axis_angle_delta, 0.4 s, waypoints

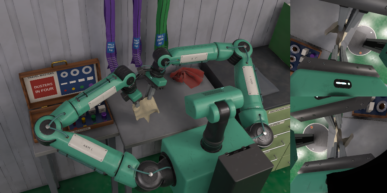R 465 71 200, -8 31 -95, 98 22 -1, 7. L 453 137 185, 6 -29 -96, -98 -22 0, 7. Base. Camera -529 549 1282, 65 -30 -70, -39 -92 3

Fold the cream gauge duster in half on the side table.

right position: -3.0 5.1 0.6; rotation: 0.02 -0.05 -1.00 9.0; gripper: 0.5
left position: -2.0 5.5 0.3; rotation: 0.04 0.04 -1.00 9.2; gripper: 0.5
base: 0.0 0.0 0.0
